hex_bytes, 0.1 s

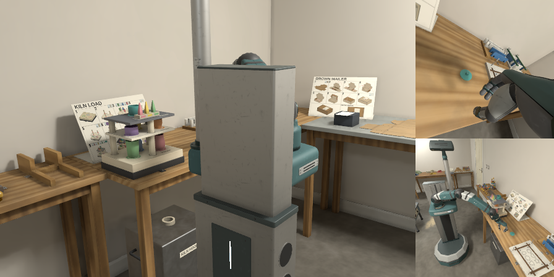R 75 424 1784, 0 100 0, -13 0 99, 29, tips 15 25 124, 22 69 125, 4 69 125. Base. Camera 1326, -1 25 97, 100 3 0

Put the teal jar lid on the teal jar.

800800800800800800B2A800800800800800800800800800956805879
